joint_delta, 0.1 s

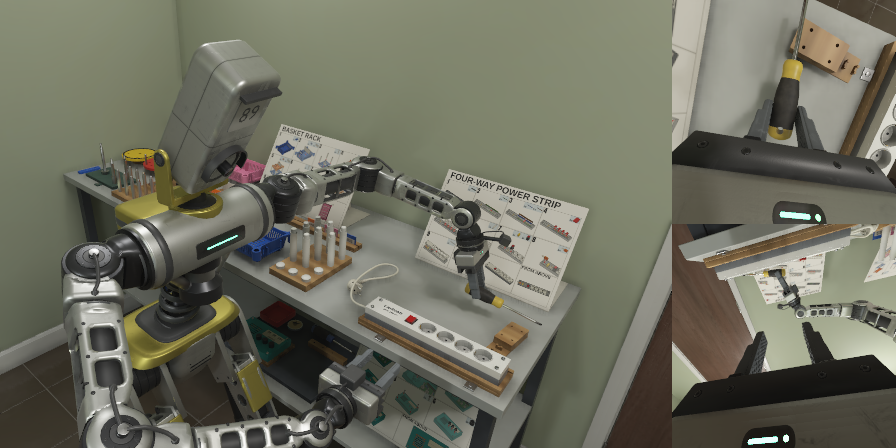R joints 70 29 -99 91 16 29 -128, 429 104 141, 0 100 0, -100 0 -1, 50. L joints 73 86 -81 82 91 -62 -1, 441 563 79, 34 1 -94, 7 -100 1, 32. Torso joints 372. Base. Camera 774 -537 793, -53 72 -45, 79 61 5

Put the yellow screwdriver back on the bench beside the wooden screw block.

R500500500500500500500500 L448499477424591615342468 B500500500
